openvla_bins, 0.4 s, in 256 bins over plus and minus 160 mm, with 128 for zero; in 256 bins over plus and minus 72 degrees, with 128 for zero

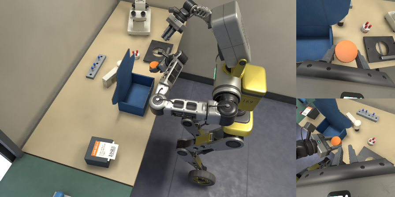R 94 -347 1303, -63 70 34, -51 -70 49, 18. L 38 -186 1348, -62 11 78, 53 -68 52, 59. Base. Camera 1112, 3 -59 -81

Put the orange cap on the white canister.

128 128 128 128 128 128 42 130 145 201 129 119 116 120 128 128 128
